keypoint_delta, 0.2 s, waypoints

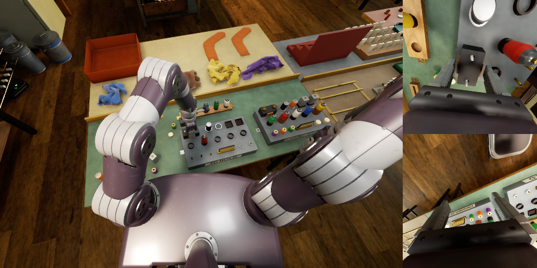R 453 622 257, 1 100 0, -100 1 0, 94. L -57 765 425, 0 100 0, 26 0 -97, 65. Base. Head 0 62. Camera 860, 0 88 47, 100 0 0

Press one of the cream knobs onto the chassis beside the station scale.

R500500500 L500461500500499500500500500 B500500500 E500500
